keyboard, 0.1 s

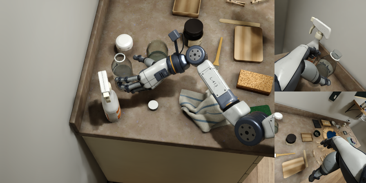R 329 737 745, 0 100 0, -60 0 80, 96, tips 15 -12 123, 21 106 124, 4 106 125, -13 107 122, -28 104 102. L -92 957 583, -76 45 48, 54 1 84, 85, tips 15 2 125, 21 -97 126, 4 -100 125, -12 -99 122, -28 -98 105. Camera 1080, -6 88 46, 100 7 0

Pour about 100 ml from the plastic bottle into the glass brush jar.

L> a8 f5 w6 x14 thumb 0 4 -1 index 0 -2 -1
